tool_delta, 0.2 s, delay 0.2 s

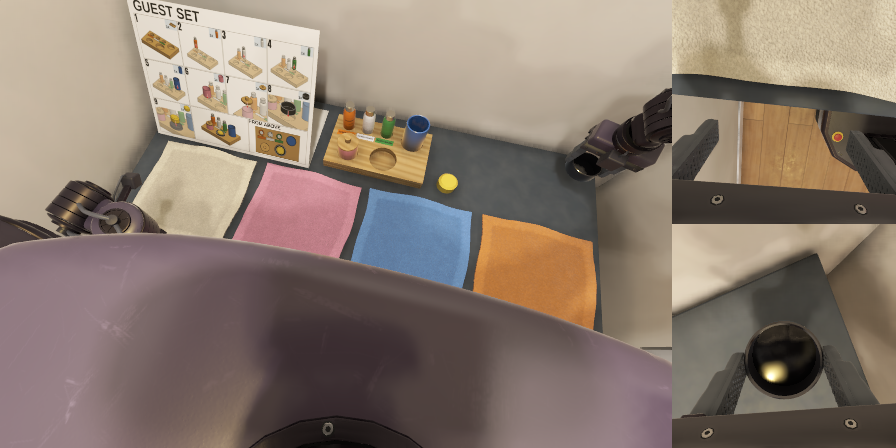R 568 593 386, 14 97 21, 84 -1 -55, 65. L -389 634 201, 0 100 0, 97 0 -24, 110. Base. Head 14 68. Camera 1477, 0 93 38, 100 0 0

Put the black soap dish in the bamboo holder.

R458436480503500487495 L500500500 B500500500
